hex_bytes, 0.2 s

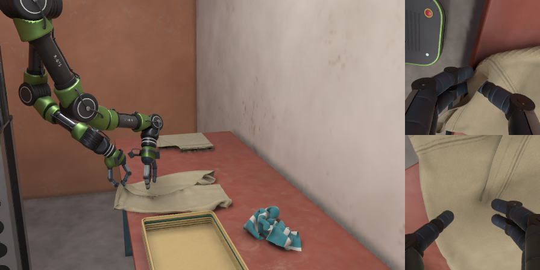R -215 651 1571, 1 100 -1, 10 1 100, 50, tips 0 -34 146, 12 33 147, -12 33 147. L -348 696 1654, 18 98 -1, 91 -17 38, 0, tips 0 6 142, 12 -8 145, -12 -8 145. Base. Camera 1539, 0 28 96, 100 0 0

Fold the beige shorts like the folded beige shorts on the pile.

81289884F8058199AD9A9800800800800800800800800800800800800800800800FFC800800800800800800800800800800800800
